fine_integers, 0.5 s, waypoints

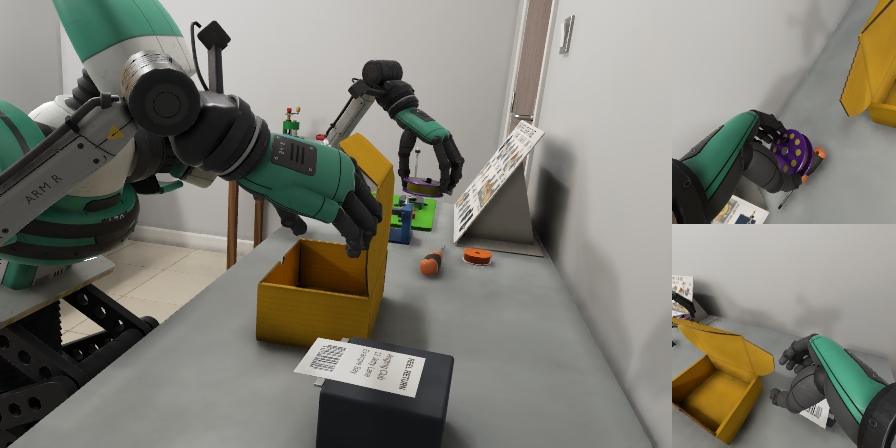R 580 -218 197, -1 65 -76, 98 17 12, 39, tips 15 20 124, 21 75 125, 4 74 125, -13 75 122, -27 77 109. L 642 258 169, 10 2 -100, -89 44 -8, 66, tips 15 -8 124, 21 -89 126, 4 -88 125, -13 -88 122, -27 -85 109. Base. Camera 714 -755 344, -22 94 -26, 97 24 8
57962,-21838,19671,-16278,-20201,-7282,3926,1452,1998,12414,2108,7455,12517,376,7395,12515,-1293,7491,12186,-2705,7659,10938,64161,25776,16870,-16123,25896,-585,6553,1506,-766,12435,2143,-8876,12554,361,-8761,12516,-1293,-8807,12183,-2722,-8509,10890,0,0,0

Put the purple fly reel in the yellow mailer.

57884,-21861,19714,-16278,-20206,-7293,3948,1465,1974,12416,2105,7402,12514,379,7379,12511,-1291,7509,12190,-2713,7614,10937,51734,16166,14235,-17936,24687,-416,5054,1516,-2351,12340,2077,-7921,12560,383,-8025,12427,-1261,-8571,12173,-2731,-8509,10890,1,-2,3
